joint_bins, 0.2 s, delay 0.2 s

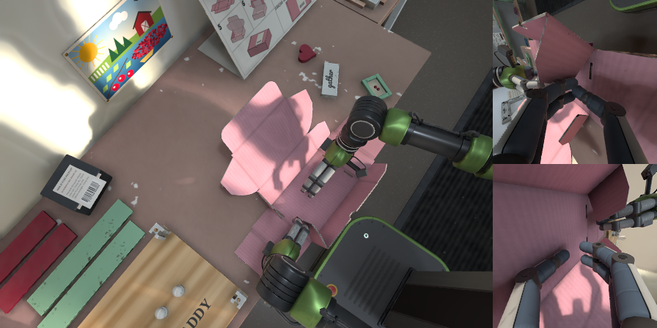R joints -12 -4 90 16 -80 -77, 448 2 30, 6 84 -55, 2 55 84, 15, tips 0 -17 146, 12 15 146, -12 16 147. L joints 3 -12 101 12 -79 -97, 421 107 41, 8 -78 -62, 16 63 -76, 0, tips 0 4 144, 12 -4 146, -12 -5 146. Torso joints 693. Base. Camera 440 243 826, 22 -23 -95, -79 -61 -3

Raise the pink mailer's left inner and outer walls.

128 128 128 128 128 128 43 128 128 128 128 128 128 128 128 128 132 106 146 124 148 167 98 128 133 127 128 120 128 128 119 128 128 128 128 128
